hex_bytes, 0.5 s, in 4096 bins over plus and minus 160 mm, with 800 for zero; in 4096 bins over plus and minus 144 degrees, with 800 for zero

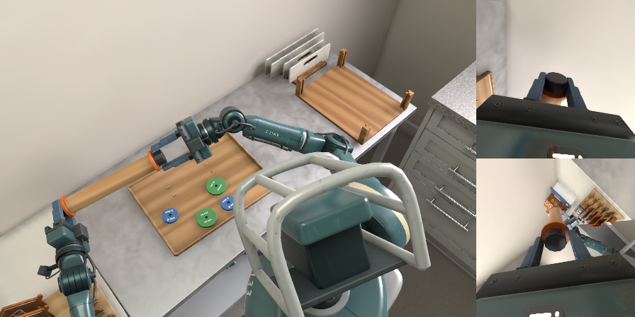R -219 857 621, -89 23 -40, 40 81 -42, 50. L -471 920 505, -40 8 91, -24 -97 -2, 39. Base. Camera 1148, -2 81 58, 100 2 0

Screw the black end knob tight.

7FD8018018057FD46F8BE800800800800800800C03800800800
